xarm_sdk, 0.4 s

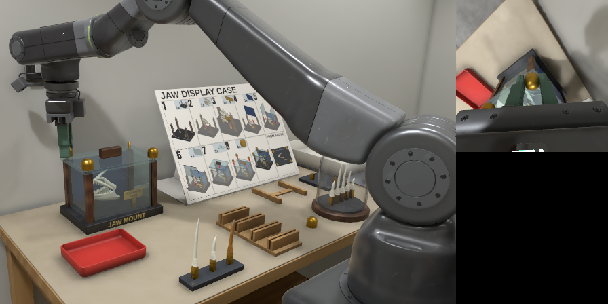R 772 171 153, 0 -1 -100, 84 -54 0, 24. Base. Camera -178 545 436, 72 -64 -27, -66 -75 4
arm.set_servo_cartesian([771.6, 171.3, 152.8, 179.8, 0.6, 57.4])
arm.set_gripper_position(182)
base.move(0.0, 0.0, 0.0)

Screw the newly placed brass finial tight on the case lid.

arm.set_servo_cartesian([770.9, 170.8, 152.9, 179.6, 0.1, 9.3])
arm.set_gripper_position(121)
